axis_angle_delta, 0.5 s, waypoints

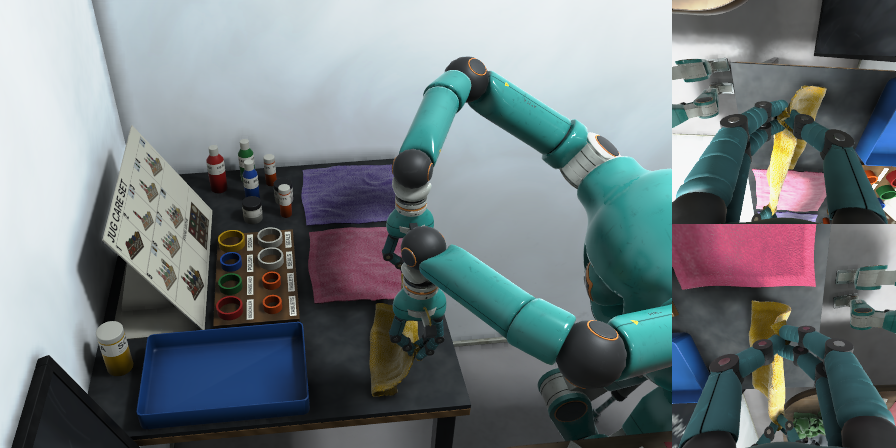R 526 -96 133, 0 1 -100, -100 7 0, 0, tips 0 -7 142, 12 3 143, -12 -1 144. L 560 105 120, 0 -1 -100, 100 -7 0, 0, tips 0 8 145, 12 -4 147, -12 -4 147. Base. Camera 828 978 1110, -12 -78 -61, -99 17 -3

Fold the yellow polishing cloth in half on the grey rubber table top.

right position: 0.5 -0.1 5.6; rotation: -0.95 -0.24 0.17 0.1; thumb: 0.0 2.4 -1.6; index: 0.0 -1.4 -0.8; middle: 0.0 -2.0 -1.2
left position: -0.8 0.1 5.0; rotation: 0.50 0.86 0.03 0.1; gripper: 0.1; thumb: 0.0 -3.3 -2.3; index: 0.0 2.6 -1.6; middle: 0.0 2.7 -1.7
base: 0.0 0.0 0.0
